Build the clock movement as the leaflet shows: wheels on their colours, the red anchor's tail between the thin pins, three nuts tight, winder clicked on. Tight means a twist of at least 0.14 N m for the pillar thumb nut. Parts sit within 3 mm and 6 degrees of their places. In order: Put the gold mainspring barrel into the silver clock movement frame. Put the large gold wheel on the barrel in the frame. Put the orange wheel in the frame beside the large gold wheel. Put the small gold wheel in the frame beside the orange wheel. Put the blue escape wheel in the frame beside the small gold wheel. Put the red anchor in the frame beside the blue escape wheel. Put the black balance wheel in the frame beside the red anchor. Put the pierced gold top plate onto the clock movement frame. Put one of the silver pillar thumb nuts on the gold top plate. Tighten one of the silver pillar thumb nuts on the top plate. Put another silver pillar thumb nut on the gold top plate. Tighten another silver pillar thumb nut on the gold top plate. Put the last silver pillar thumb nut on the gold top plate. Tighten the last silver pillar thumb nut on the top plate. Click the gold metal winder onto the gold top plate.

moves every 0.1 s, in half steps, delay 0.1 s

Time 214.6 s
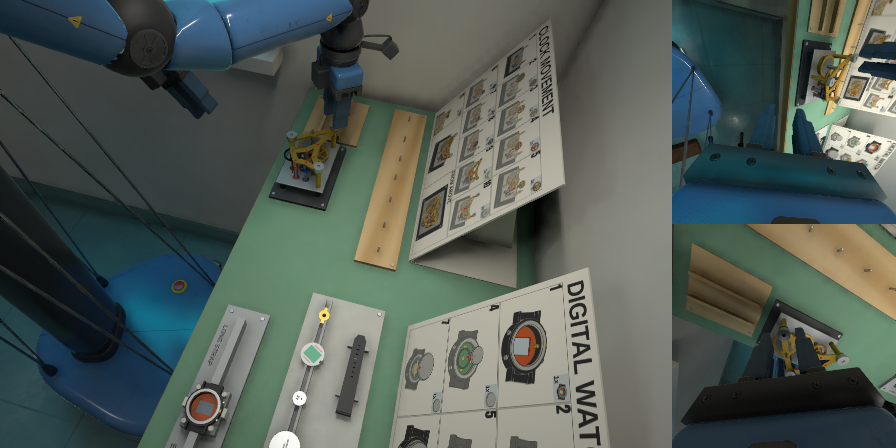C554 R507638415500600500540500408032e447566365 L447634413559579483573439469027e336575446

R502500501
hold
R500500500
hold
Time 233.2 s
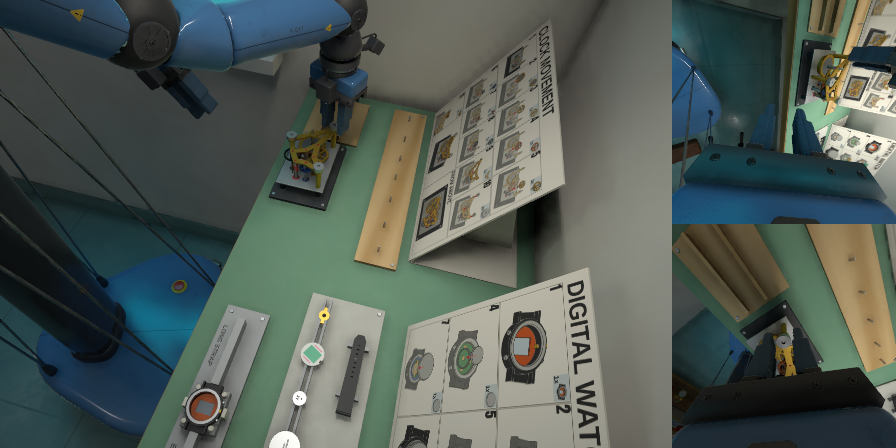C554 R507643416500600500583500444026e448564366 L447634413559579483573439469027e336575446

R498498499500408500500
R500500500500394500500
R500500500500394500500
R500500500500392500500
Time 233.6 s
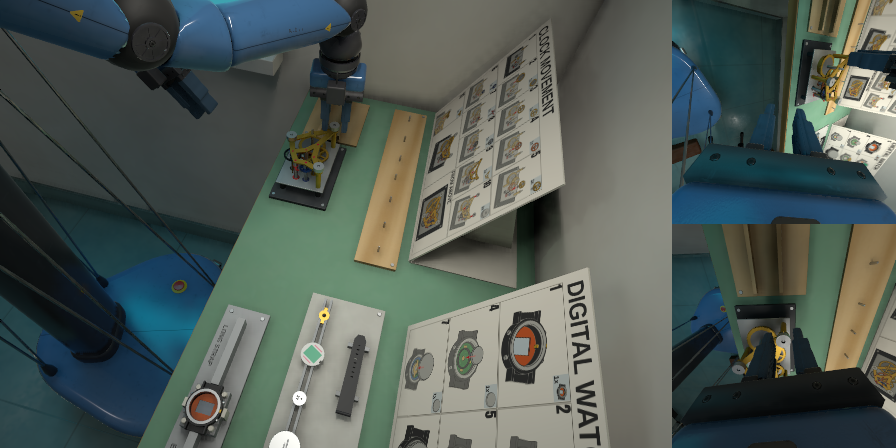C554 R507643416500600500598500521026e447565366 L447634413559579483573439469027e336575446

R500500500500390500500
R500500500500392500500
R500500500500392500500
R500500500500392500500
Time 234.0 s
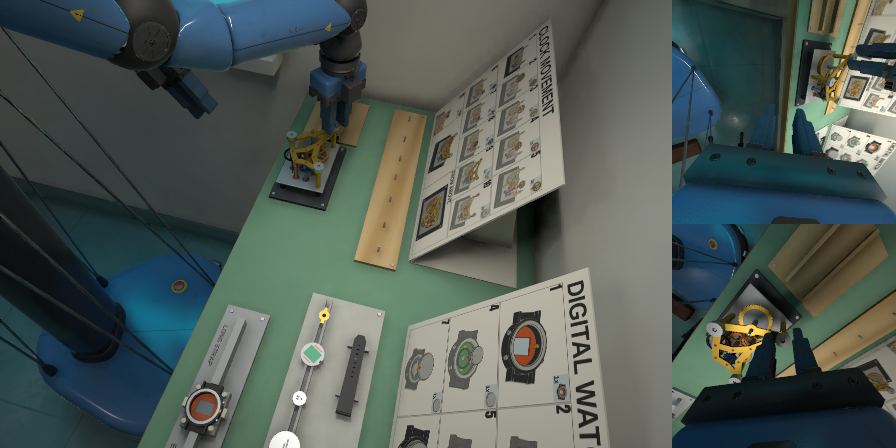C554 R507643416500600500559500580026e447565366 L447634413559579483573439469027e336575446

R500498500500392500500
R498498499500392500500
R498500499500392500500
R500500500500392500500
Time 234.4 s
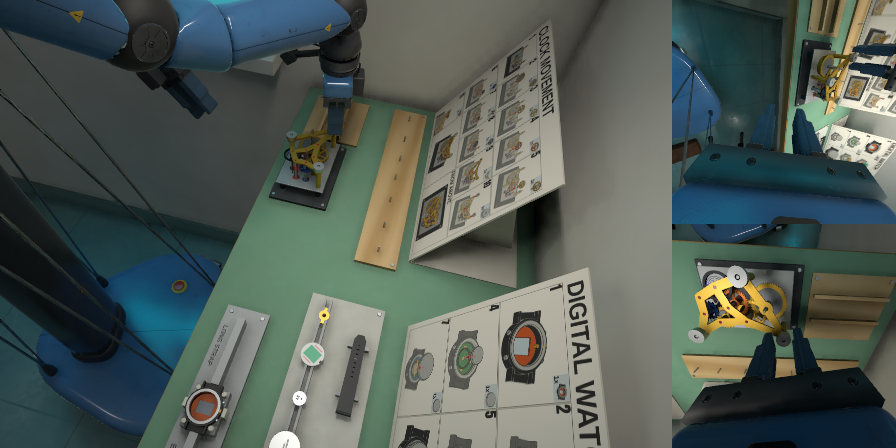C554 R507643416500600500481500598026e447565365 L447634413559579483573439469027e336575446

R500500500500392500500
R500500500500392500500
R500500500500392500500
R500498500500392500500
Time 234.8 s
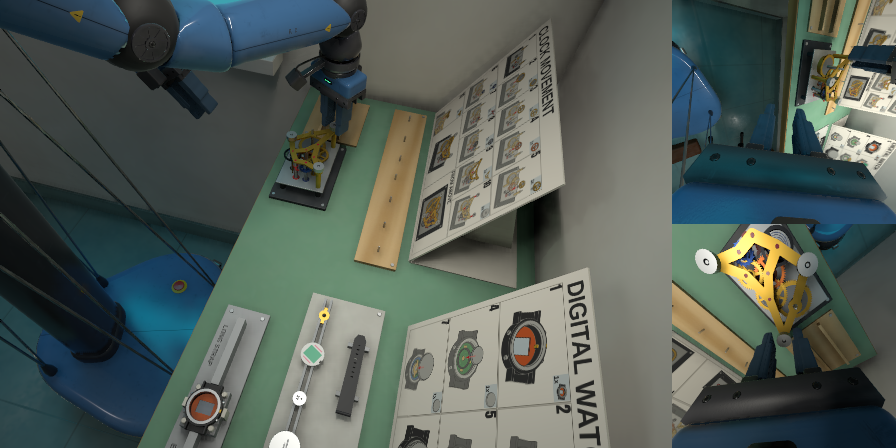C554 R507643416500600500415500553026e447565365 L447634413559579483573439469027e336575446

R500498500500392500500
R500500500500392500500
R500500500500392500500
R500498500500392500500
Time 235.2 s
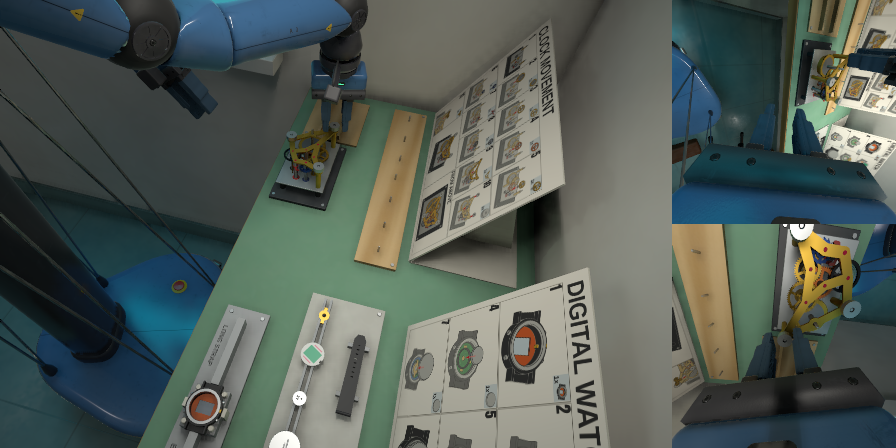C554 R507643416500600500404500474026e448564366 L447634413559579483573439469027e336575446

R500498500500392500500
R500500500501392498500
R500500500501392498500
R498500499500392500500
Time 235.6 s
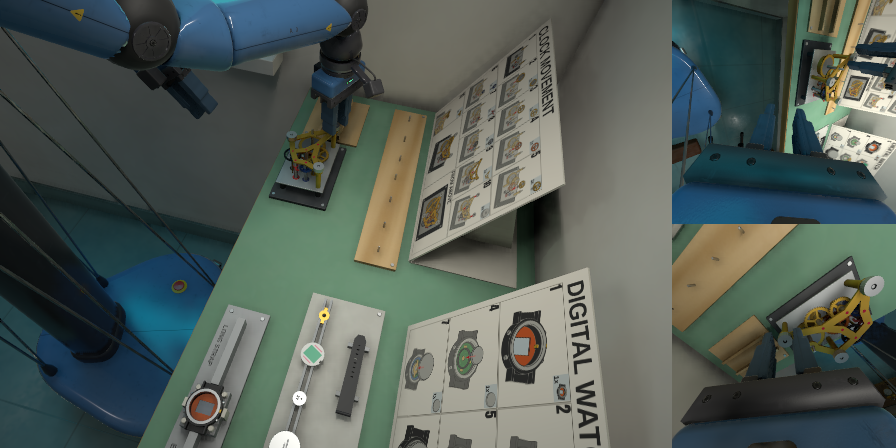C554 R507643416500600500454500411026e447565365 L447634413559579483573439469027e336575446

R498500499500398500473
R500500500500422500500
R500500500500450500500
R500498500500476500500
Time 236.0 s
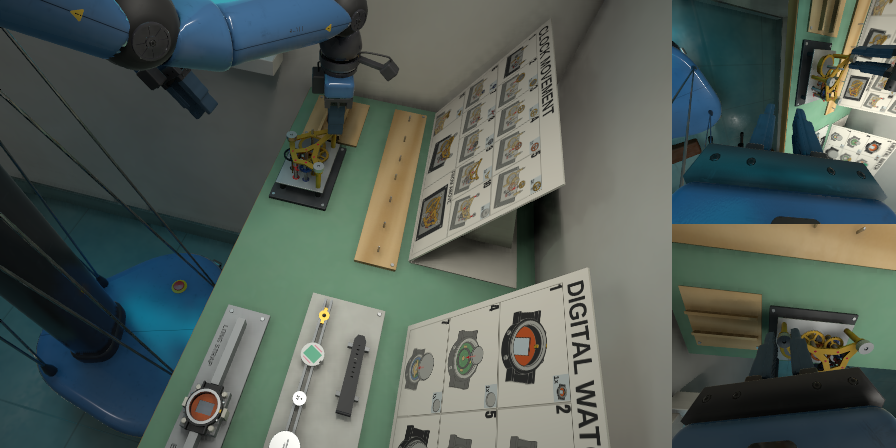C554 R507643416500600500514500401018e448564366 L447634413559579483573439469027e336575446

hold
hold
hold
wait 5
R499498502500546500500
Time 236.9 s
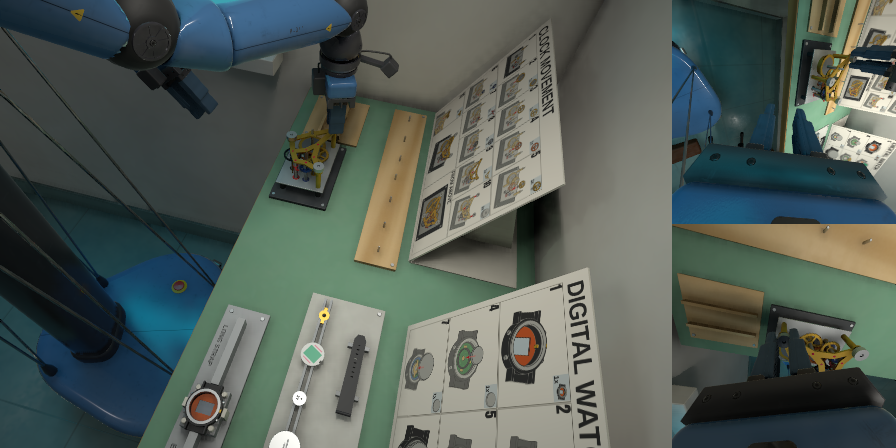C554 R507643416500600500514500401017e448564366 L447634413559579483573439469027e336575446

R499498502500592500500
R500498503500608500500
R500498503500608500500
R500498503500608500500
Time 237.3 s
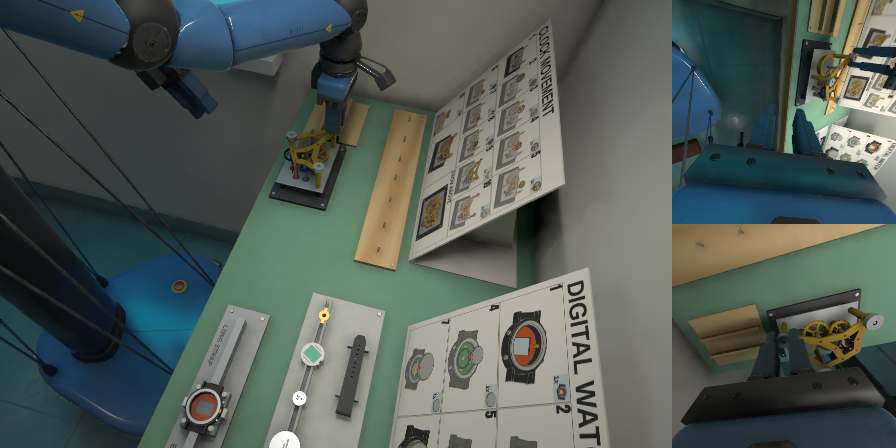C554 R507643415500600500443500418017e448564365 L447634413559579483573439469027e336575446

R500498503500608500500
R500498503500608500500
R500498503500608500500
R500498503500608500500
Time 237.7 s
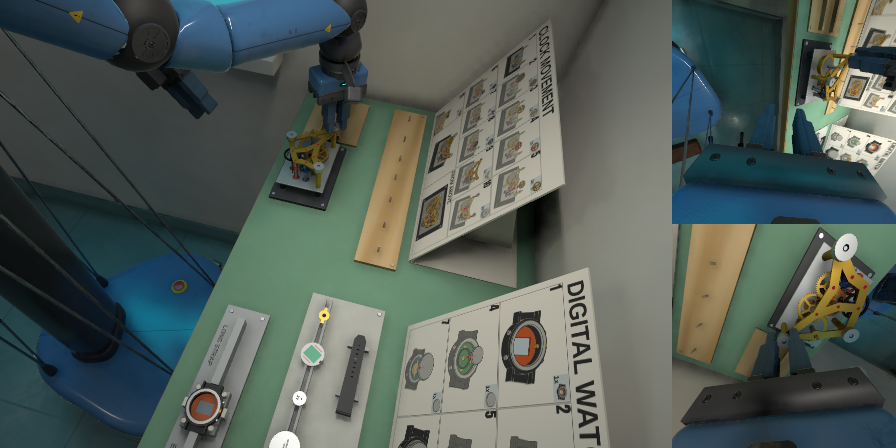C554 R506643415500600500401500486017e447565365 L447634413559579483573439469027e336575446

R500498503500608500500
R502498504500610500500
R502498504500608500500
R502498504501608498500
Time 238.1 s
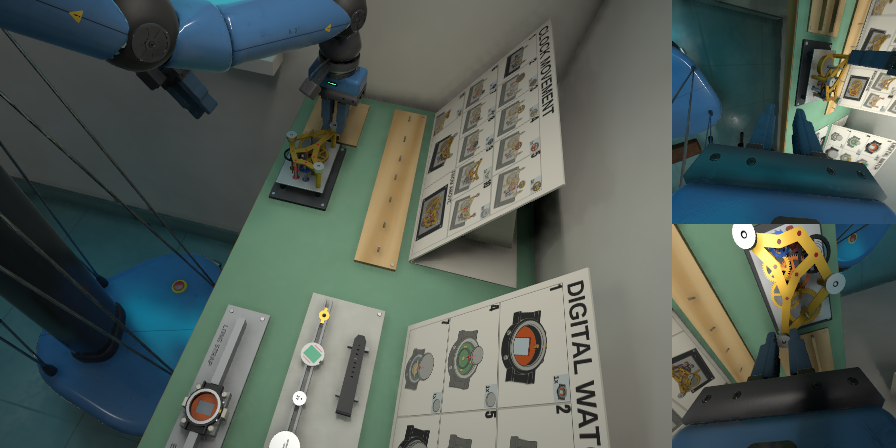C554 R506643415499600500417500555017e448564366 L447634413559579483573439469027e336575446

R503498502501610498500
R503498502500608500500
R503498502500608500500
R503498502500608500500
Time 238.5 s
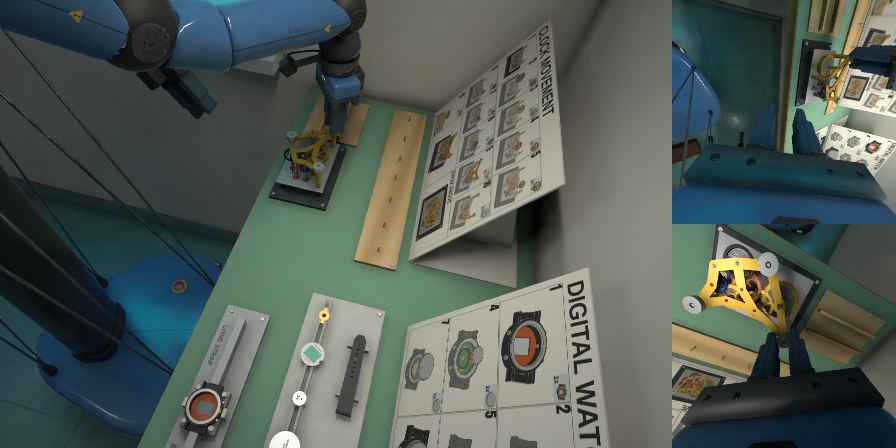C554 R506643415499600500484500599017e448564366 L446634413559579483573439469027e336575446

R503498502498608499500
R503498502500608497500
R503498502501608498500
R502498501500608500500
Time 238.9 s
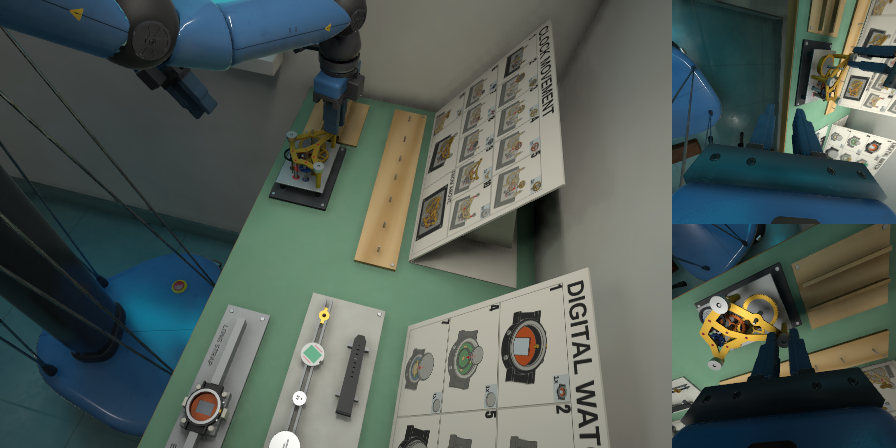C554 R506643416500600500561500579017e447565366 L447634413559579483573439469027e336575446

R502498501500608500500
R503498500500610500500
R503498500500610500500
R502498501500608500500
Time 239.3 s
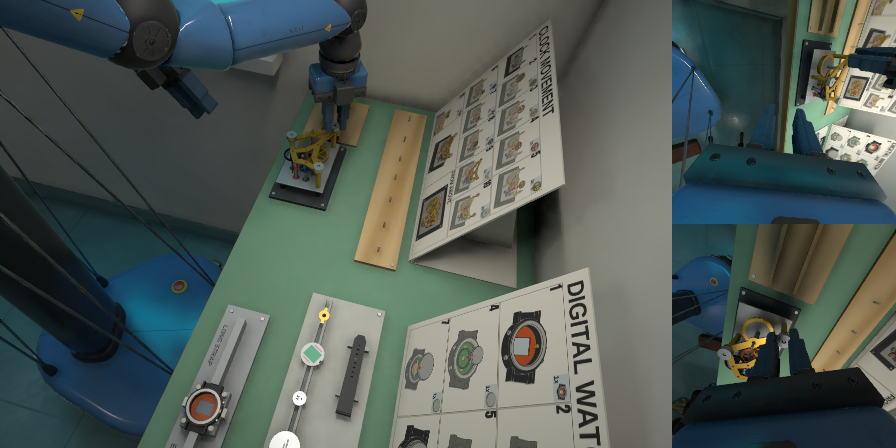C554 R506643416499600500600501508017e448564366 L447634413559579483573439469027e336575446

R502498501500602500510
R502498501498578499509
R502498501498548499500
R500498500500524500500
